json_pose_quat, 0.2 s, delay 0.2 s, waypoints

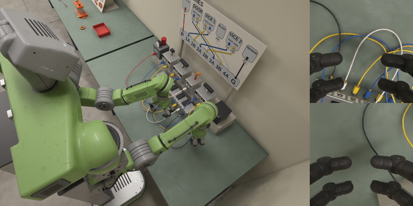R 483 -226 175, 0 0 -100, 38 93 0, 21, tips 18 -19 131, 18 19 131, -18 19 131, -18 -19 131. L 434 -2 149, 0 0 -100, -37 93 0, 45, tips 18 30 130, 18 -30 131, -18 -30 130, -18 30 131. Base. Camera 115 -415 1049, 30 45 -84, 85 -53 2
{"right": {"position": [0.483, -0.226, 0.175], "rotation": [0.000, 0.192, 0.981, 0.001], "gripper": 0.021, "thumb": [0.018, -0.019, 0.131], "index": [0.018, 0.019, 0.131], "middle": [-0.018, 0.019, 0.131], "ring": [-0.018, -0.019, 0.131]}, "left": {"position": [0.434, -0.002, 0.149], "rotation": [0.000, 0.191, -0.982, 0.002], "gripper": 0.045, "thumb": [0.018, 0.030, 0.130], "index": [0.018, -0.030, 0.131], "middle": [-0.018, -0.030, 0.130], "ring": [-0.018, 0.030, 0.131]}, "base": [0.000, 0.000, 0.000]}

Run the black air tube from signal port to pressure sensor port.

{"right": {"position": [0.480, -0.227, 0.175], "rotation": [0.000, 0.186, 0.983, 0.003], "gripper": 0.022, "thumb": [0.019, -0.019, 0.131], "index": [0.018, 0.018, 0.131]}, "left": {"position": [0.432, -0.001, 0.149], "rotation": [-0.001, 0.187, -0.982, 0.001]}}
